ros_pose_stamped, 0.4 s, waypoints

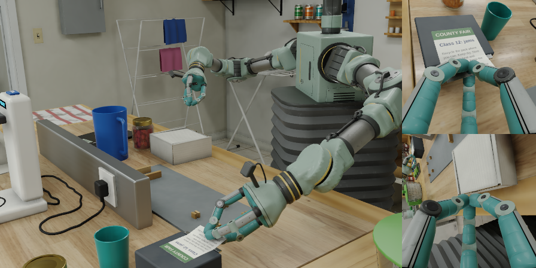R 498 -91 161, 18 80 -57, -33 -50 -80, 0, tips 0 -7 146, 7 4 147, -6 4 147. L 495 762 87, 88 13 -45, 41 -67 61, 0, tips 0 6 147, 7 -3 148, -8 -5 146. Base. Camera 555 1543 508, -5 -96 -28, -100 6 -3
right_pose: {position: {x: 0.4982, y: -0.0909, z: 0.1610}, orientation: {x: -0.866, y: 0.192, z: -0.004, w: 0.461}}
right_gripper: {position: 0.0000}
right_thumb: {thumb_x: 0.0000, thumb_y: -0.0073, thumb_z: 0.1462}
right_index: {index_x: 0.0068, index_y: 0.0040, index_z: 0.1468}
right_middle: {middle_x: -0.0062, middle_y: 0.0042, middle_z: 0.1469}
left_pose: {position: {x: 0.4954, y: 0.7622, z: 0.0872}, orientation: {x: 0.765, y: 0.373, z: 0.500, w: 0.157}}
left_gripper: {position: 0.0000}
left_thumb: {thumb_x: 0.0000, thumb_y: 0.0058, thumb_z: 0.1470}
left_index: {index_x: 0.0073, index_y: -0.0031, index_z: 0.1475}
left_middle: {middle_x: -0.0083, middle_y: -0.0048, middle_z: 0.1464}
base: {forward: 0.0000, left: 0.0000, turn_left: 0.000}

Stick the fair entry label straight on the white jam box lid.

right_pose: {position: {x: 0.4988, y: -0.0912, z: 0.1609}, orientation: {x: -0.865, y: 0.196, z: -0.006, w: 0.461}}
right_thumb: {thumb_x: 0.0000, thumb_y: -0.0034, thumb_z: 0.1447}
right_index: {index_x: 0.0025, index_y: 0.0017, index_z: 0.1439}
right_middle: {middle_x: -0.0022, middle_y: 0.0012, middle_z: 0.1442}
left_pose: {position: {x: 0.4992, y: 0.7649, z: 0.1002}, orientation: {x: 0.767, y: 0.372, z: 0.497, w: 0.161}}
left_thumb: {thumb_x: 0.0000, thumb_y: -0.0030, thumb_z: 0.1425}
left_index: {index_x: -0.0065, index_y: 0.0038, index_z: 0.1393}
left_middle: {middle_x: 0.0028, middle_y: 0.0018, middle_z: 0.1404}
base: {forward: 0.0006, left: -0.0005, turn_left: -0.001}
